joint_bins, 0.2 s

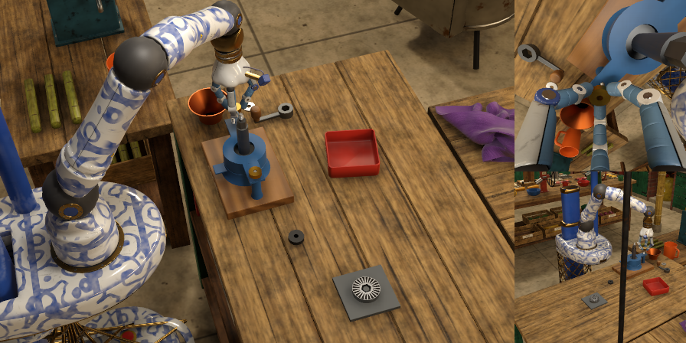R joints 7 29 50 99 -27 65 -140, 456 218 941, 1 -4 -100, -98 -20 0, 23, tips 0 -19 145, 16 9 146, -18 10 146. Torso joints 464. Base. Camera 179 -1192 2295, 15 66 -74, 96 -27 -5

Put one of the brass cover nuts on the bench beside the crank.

115 135 108 113 132 128 184 13 128 131 127 126 126 126 130 127 126 128 128 128 128
